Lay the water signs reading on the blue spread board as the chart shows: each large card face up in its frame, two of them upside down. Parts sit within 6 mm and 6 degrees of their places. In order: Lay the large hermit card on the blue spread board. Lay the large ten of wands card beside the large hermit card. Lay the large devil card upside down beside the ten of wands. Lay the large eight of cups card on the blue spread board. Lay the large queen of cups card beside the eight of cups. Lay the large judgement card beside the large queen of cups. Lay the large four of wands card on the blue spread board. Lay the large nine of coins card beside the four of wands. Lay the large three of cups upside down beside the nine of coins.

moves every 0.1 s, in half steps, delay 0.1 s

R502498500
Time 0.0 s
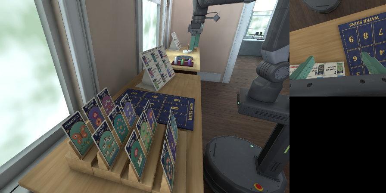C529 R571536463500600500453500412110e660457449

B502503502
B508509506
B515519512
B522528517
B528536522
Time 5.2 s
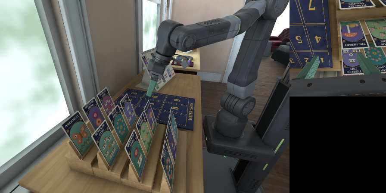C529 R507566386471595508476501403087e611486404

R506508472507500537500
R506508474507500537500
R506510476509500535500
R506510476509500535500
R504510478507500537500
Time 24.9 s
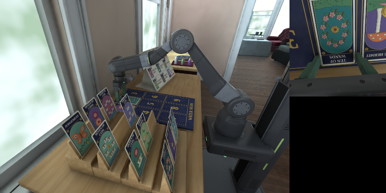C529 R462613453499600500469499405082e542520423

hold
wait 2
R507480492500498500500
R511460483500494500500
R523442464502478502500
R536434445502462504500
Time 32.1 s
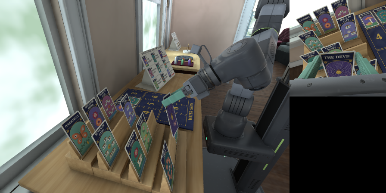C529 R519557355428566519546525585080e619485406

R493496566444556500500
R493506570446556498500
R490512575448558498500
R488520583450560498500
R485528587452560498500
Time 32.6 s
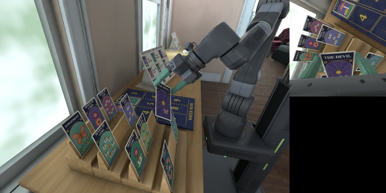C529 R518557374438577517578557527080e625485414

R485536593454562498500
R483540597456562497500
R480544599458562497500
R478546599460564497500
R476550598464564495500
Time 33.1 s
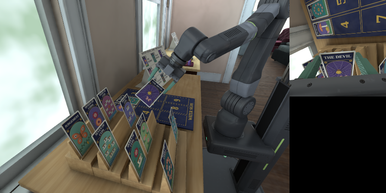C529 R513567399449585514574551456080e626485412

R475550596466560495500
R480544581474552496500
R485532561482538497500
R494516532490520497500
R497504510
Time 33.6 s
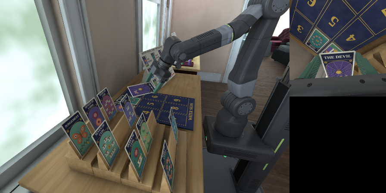C529 R507579422459590512541530414080e614485408

hold
R500500500502500500500
hold
hold
hold
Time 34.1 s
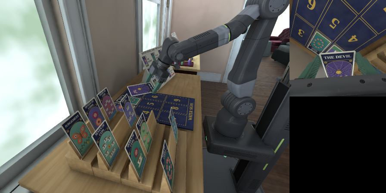C529 R507579423460591512538529412080e613486408

hold
hold
R502498498
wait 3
R494514524492514499500
R486528551484532499500
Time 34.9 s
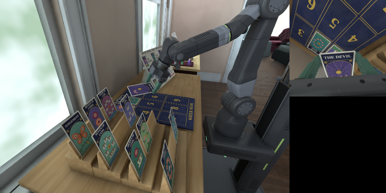C529 R507579424460591512537528412080e613486408

R476544576478548496500
R473556592476558494500
R470564602476560494500
R468566604478556496500
R468564598484546499500
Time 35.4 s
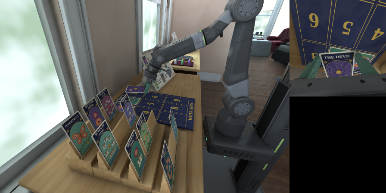C529 R500594447469595510491507401080e594489412

R471562590490534499500
R476558574496520500500
R482550557498508500500
R487538535
R495528518
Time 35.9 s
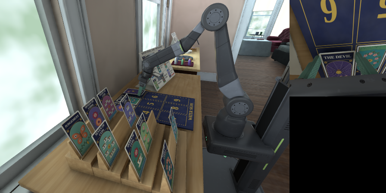C529 R493610467472596508469499405080e574497424

R500514506
hold
hold
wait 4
R502496498
hold
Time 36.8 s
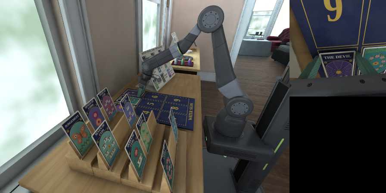C529 R493613469472596509469500405080e571499426

hold
hold
R500500500500500500507
hold
hold
hold
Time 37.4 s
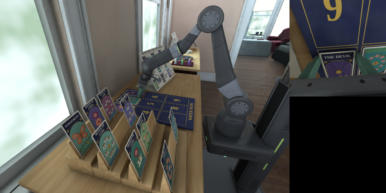C529 R493613469472596509469500405087e571499426

hold
hold
hold
R502498498
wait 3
R498480494
R495462484502500502500
R489446461502500506500
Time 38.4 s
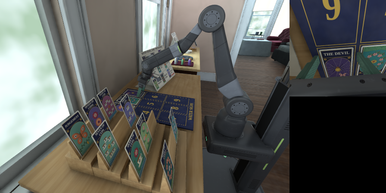C529 R492610468472595509469500405087e572498425

R481438440503500510500
R474434426505500516500
R470438415506498521500
R471442412506498523500
R469442409506498525500
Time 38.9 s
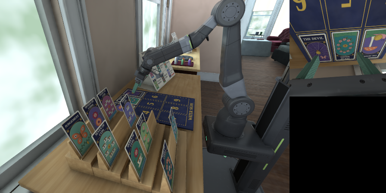C529 R485594449459590513470500405087e582493416

R469444409506498525500
R467448407506498523500
R467450407506498523500
R467450407506498525500
R467452407506498525500
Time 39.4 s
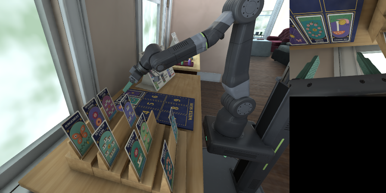C529 R476579424441578518471501404087e591489407

R465454405506498525500
R465456405506496527500
R465458407506496527500
R465462411506498525500
R466466417504498522500
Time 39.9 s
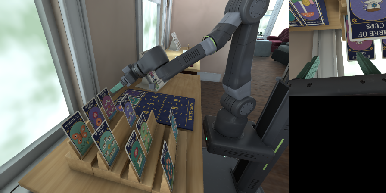C529 R466567398424561522473501404087e591490401

R473478438503498516500
R481492460501498510500
R489498483
hold
R502498502
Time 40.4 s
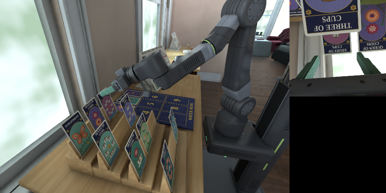C529 R460564386418553522474500403087e586492397

hold
hold
hold
R502498504
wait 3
R492510503
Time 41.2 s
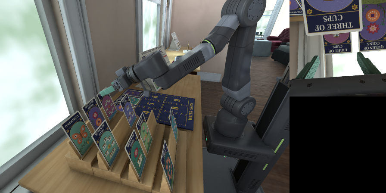C529 R460564386418552522474500403087e586492397

R483522507
R477528508500500498500
R479526506
R484520505
R490512503
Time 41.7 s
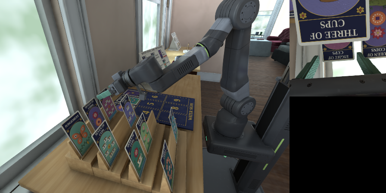C529 R456569388418553522474500403087e580494396

hold
R502500502
R502498502500500500497
hold
hold
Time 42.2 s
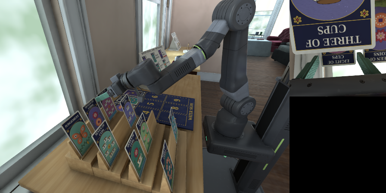C529 R454571388418553522474500403087e578495396

R502498500500500500497
hold
R502498500500500500497
hold
R504498502500500500497
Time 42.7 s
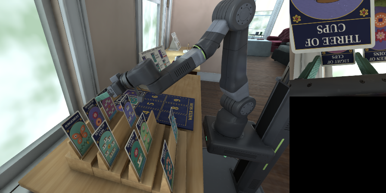C529 R454571388418553522474501403080e578495396

hold
hold
hold
R500482502
R500460502
R500434504
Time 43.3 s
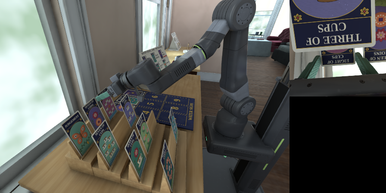C529 R454570388418553522474501403080e578495396

R501418512498500498500
R504410520497502492500
R510410527495502484500
R516432529494502475500
R522456532490502467500
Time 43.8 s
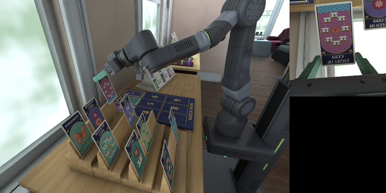C529 R454549392422559521473500404080e586491397

R526478532491502465500
R528492532491500465500
R529508534489502465500
R531520535489502465500
R534532533491502465500
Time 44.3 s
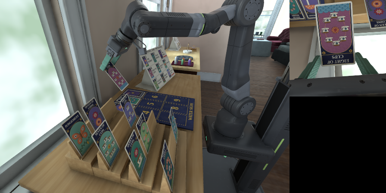C529 R461544401444582515472499404080e585492400

R538540531491502465500
R538550531491502465500
R538558531491502465500
R540564529488502467500
R540568525488502467500
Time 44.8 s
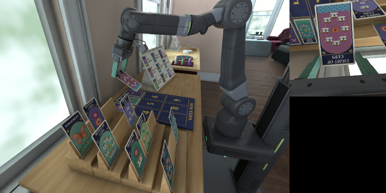C529 R470556409474596507471499404080e578494402

R540572523490502467500
R537574521492502467500
R531564516494500473500
R523548512495500482500
R514524505
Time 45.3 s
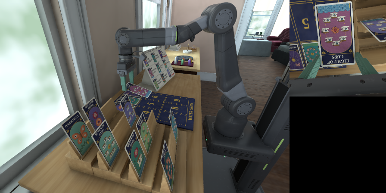C529 R480575415503600499469500405080e569499405

R504506502498502498500
R502498500
R502498500500500500500
hold
hold
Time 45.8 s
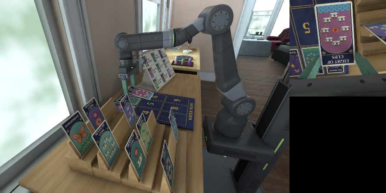C529 R481579415507600497469500405080e567499406

R510518505498500496500
R517542507497500490500
R523566510495500486500
R527582512495500486500
R527586510497500490500
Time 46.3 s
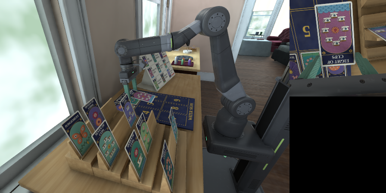C529 R484587417514599495469500405080e564501407

R523582508498500494500
R518570505
R512560503
R506542500
R504528500
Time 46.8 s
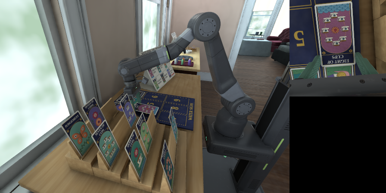C529 R489609418519598493469500405080e558505408

R502512500
R502502502
hold
R502498500
hold
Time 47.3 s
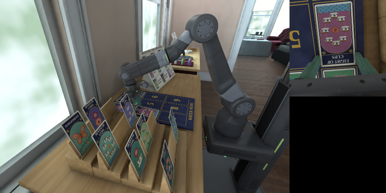C529 R490613419519598493469500405080e556506408

hold
hold
R502500498
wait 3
R500498500500500498507
hold
hold
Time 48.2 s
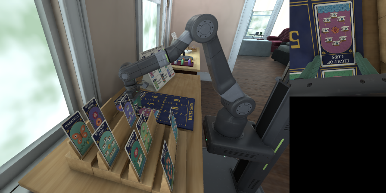C529 R490613418520598494469500405080e556507408

hold
hold
hold
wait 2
R504478500
R506456496500500502500
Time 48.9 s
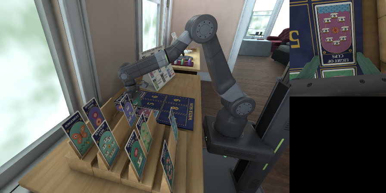C529 R490612418520598494469500405087e556507407

R513432489502500504500
R522418478502500506500
R531412462503500512500
R534416450506498521500
R535424440508498527500
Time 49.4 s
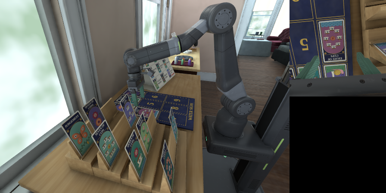C529 R495592412512599496469500405087e569498405

R533436434510498531500
R530446428509498535500
R528452422509498535500
R525458416509498535500
R519466411508500533500
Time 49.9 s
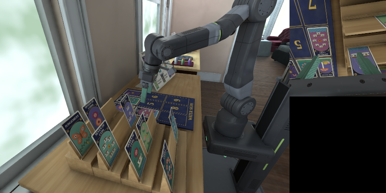C529 R502577392481598506471500404087e597488402

R513472409508498533500
R507476406510498533500
R503480402509498535500
R500484402507498535500
R496490401508498533500
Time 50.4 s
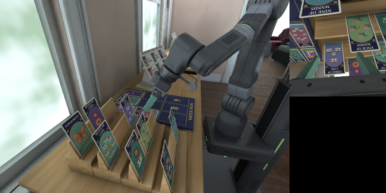C529 R505570366451586514472500404087e608486400

R491496403510498533500
R487500405509498535500
R483502408509498535500
R479506410507498535500
R474512416508498531500
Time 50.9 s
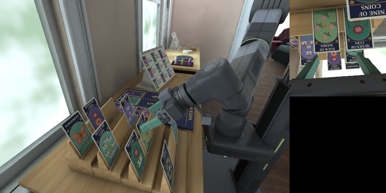C529 R501569339427565521473501404087e602489387

R477516436506498523500
R483516461503498514500
R491508485
hold
R500498502
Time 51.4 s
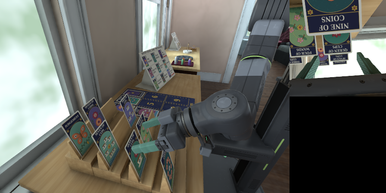C529 R497573327418553522474500403087e595495373

hold
R500500502500500502500
hold
R496506504500500500500
R486516505
R477524508
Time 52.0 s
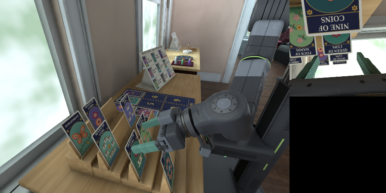C529 R496573327418552522474500403087e594495373

R475528508
R479524508
R485516507
R492508505
R498502502
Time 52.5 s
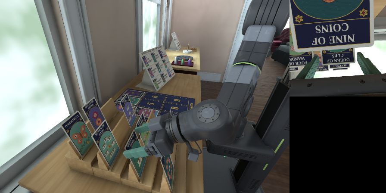C529 R490580328418553522474500403087e589497370

hold
R502498500498500500497
hold
R502498502500500500500
hold
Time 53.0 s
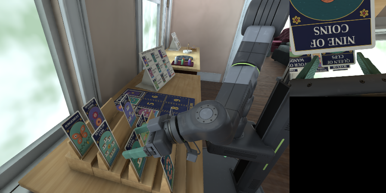C529 R490580328418553522474500403087e589498370

hold
R500500502500500500497
hold
R500498502500500500497
hold
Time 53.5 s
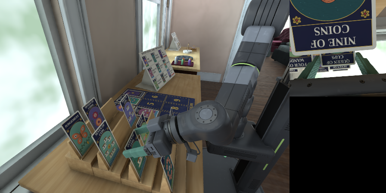C529 R490580328418553522474500403080e588498370

R502498502500500500497
hold
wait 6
R500480504
R500458506
R499432510
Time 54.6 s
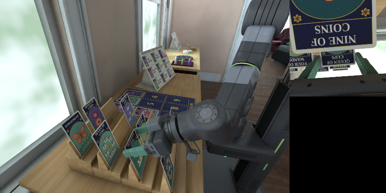C529 R490579329418553522474500403080e589497371

R501418518498502496500
R506416533497502490500
R508426547495502484500
R512448559492502475500
R515472569490502469500
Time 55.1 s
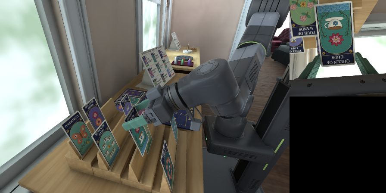C529 R491559335422559521474500404080e597491382

R516492577490502467500
R518508582491502465500
R518520586491502465500
R515528589490502467500
R513536593490502467500
